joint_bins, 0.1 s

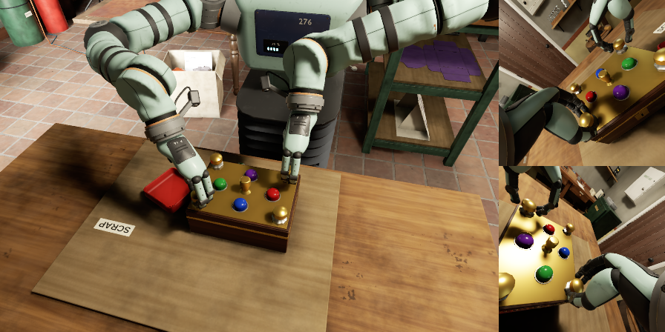R joints 87 49 -60 84 106 -73 23, 605 -77 115, 0 -1 -100, 64 77 -1, 25, tips 13 20 104, 20 59 105, 5 58 105. L joints 122 52 -103 116 93 -80 125, 505 73 113, -1 -1 -100, -99 -10 1, 27, tips 14 -20 104, 20 -60 105, 5 -59 105. Torso joints 211. Base. Camera 946 119 558, -68 -20 -70, -26 97 -2

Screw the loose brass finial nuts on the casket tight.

129 116 136 102 159 101 80 85 128 128 128 128 128 128 128 128 128 138 112 118 114 158 113 164 87 128 128 128 128 128 128 128 128 128 128 128 128 128
